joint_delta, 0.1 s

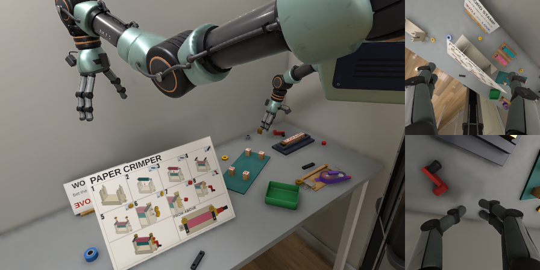R joints -18 52 60 79 -45 -113, 313 -625 872, 26 5 -96, 22 97 11, 22, tips 0 -20 145, 12 19 147, -12 19 147. L joints 62 -21 52 -11 -115 104, 639 39 1239, 0 0 -100, 0 -100 0, 126, tips 0 75 145, 12 -74 147, -12 -74 147. Torso joints 932. Base. Camera 132 526 1472, 37 -79 -48, -92 -38 -9

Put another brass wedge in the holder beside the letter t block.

R530485466478553638499t500499500i500500500m500500500 B500500500
